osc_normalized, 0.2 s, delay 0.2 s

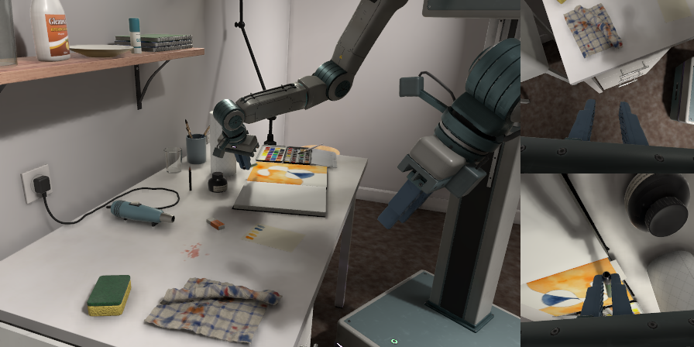R 418 -505 72, -46 -24 -85, 43 -90 3, 9. L 705 209 261, 14 -45 -88, -99 -11 -10, 30. Camera 1168 488 501, -59 -73 -35, -78 63 2

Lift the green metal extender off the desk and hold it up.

[0.154, 0.229, 0.064, 0.084, -0.102, -0.188, 0.99, 0.000, -0.148, -0.046, -0.045, 0.026, 0.029, 0.45]
